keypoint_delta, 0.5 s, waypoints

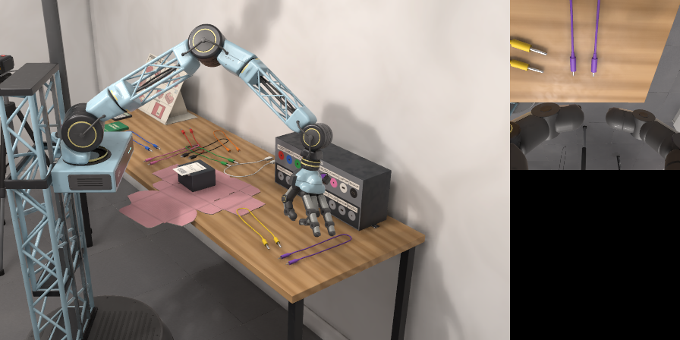R 133 963 1692, -20 96 -20, 58 -5 -81, 22, tips 0 -24 158, 30 125 157, 0 21 160, -30 125 157. Base. Camera 1112, 0 42 91, 100 0 0

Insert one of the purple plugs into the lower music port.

R502642486496499510490503516t500500500i500500500m500500501r500500500 B500500500
